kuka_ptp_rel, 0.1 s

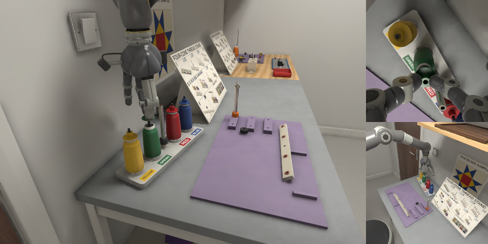R joints -4 66 -4 50 -19 73 25, 811 12 169, 4 -4 -100, 71 -70 5, 10, tips 0 -20 175, 30 95 176, 0 13 177, -30 103 174. Torso joints 894. Base. Camera 511 503 404, 33 -83 -44, -94 -35 -4

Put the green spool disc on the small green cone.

PTP_REL {A1 0.01, A2 0.19, A3 0.01, A4 -0.06, A5 0.05, A6 -0.16, A7 0.06}
GRIP(0.0)
